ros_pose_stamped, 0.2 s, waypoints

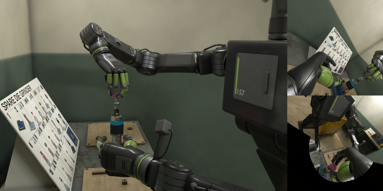R 436 -267 232, -1 0 -100, -50 87 0, 24, tips 15 25 124, 24 65 125, 7 62 126, -10 40 66, -22 39 59. L 499 -25 162, -18 -98 0, -98 18 0, 25, tips 15 -19 124, 15 -74 125, 7 -43 74, -10 -40 66, -21 -39 59. Base. Camera 651 616 415, -33 -92 -20, -94 33 2
right_pose: {position: {x: 0.4356, y: -0.2668, z: 0.2317}, orientation: {x: 0.256, y: -0.967, z: -0.001, w: 0.005}}
right_gripper: {position: 0.0240}
right_thumb: {thumb_x: 0.0146, thumb_y: 0.0246, thumb_z: 0.1245}
right_index: {index_x: 0.0241, index_y: 0.0648, index_z: 0.1252}
right_middle: {middle_x: 0.0066, middle_y: 0.0624, middle_z: 0.1258}
right_ring: {ring_x: -0.0102, ring_y: 0.0401, ring_z: 0.0664}
right_little: {little_x: -0.0218, little_y: 0.0385, little_z: 0.0591}
left_pose: {position: {x: 0.4987, y: -0.0253, z: 0.1622}, orientation: {x: 0.451, y: -0.543, z: 0.452, w: 0.545}}
left_gripper: {position: 0.0246}
left_thumb: {thumb_x: 0.0150, thumb_y: -0.0192, thumb_z: 0.1243}
left_index: {index_x: 0.0148, index_y: -0.0744, index_z: 0.1254}
left_middle: {middle_x: 0.0066, middle_y: -0.0432, middle_z: 0.0739}
left_ring: {ring_x: -0.0099, ring_y: -0.0399, ring_z: 0.0659}
left_little: {little_x: -0.0212, little_y: -0.0394, little_z: 0.0591}
base: {forward: 0.0000, left: 0.0000, turn_left: 0.000}

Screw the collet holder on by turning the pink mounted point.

right_pose: {position: {x: 0.4348, y: -0.2670, z: 0.2305}, orientation: {x: 0.256, y: -0.967, z: -0.001, w: 0.005}}
right_gripper: {position: 0.0058}
right_thumb: {thumb_x: 0.0156, thumb_y: 0.0386, thumb_z: 0.1215}
right_index: {index_x: 0.0231, index_y: 0.0588, index_z: 0.1242}
right_middle: {middle_x: 0.0056, middle_y: 0.0584, middle_z: 0.1238}
right_ring: {ring_x: -0.0102, ring_y: 0.0401, ring_z: 0.0634}
right_little: {little_x: -0.0208, little_y: 0.0395, little_z: 0.0571}
left_pose: {position: {x: 0.4987, y: -0.0254, z: 0.1622}, orientation: {x: 0.452, y: -0.543, z: 0.452, w: 0.545}}
left_gripper: {position: 0.0244}
left_thumb: {thumb_x: 0.0149, thumb_y: -0.0185, thumb_z: 0.1243}
left_index: {index_x: 0.0149, index_y: -0.0750, index_z: 0.1256}
left_middle: {middle_x: 0.0066, middle_y: -0.0432, middle_z: 0.0740}
left_ring: {ring_x: -0.0099, ring_y: -0.0398, ring_z: 0.0659}
left_little: {little_x: -0.0209, little_y: -0.0395, little_z: 0.0591}
